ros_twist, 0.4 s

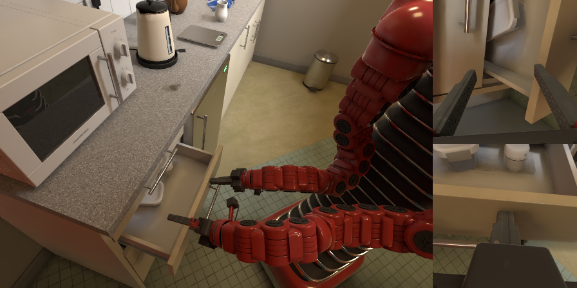R 509 -297 699, 57 -59 -57, -71 -70 1, 0. L 688 -155 798, 43 -66 -61, -61 29 -74, 80. Camera 778 104 1466, -36 -56 -75, -89 44 9

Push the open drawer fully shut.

right_twist: {linear: {x: 0.138, y: -0.139, z: 0.000}, angular: {x: 0.00, y: 0.00, z: 0.00}}
right_gripper: {position: 0.000}
left_twist: {linear: {x: 0.000, y: 0.000, z: 0.000}, angular: {x: 0.00, y: 0.00, z: 0.00}}
left_gripper: {position: 0.080}
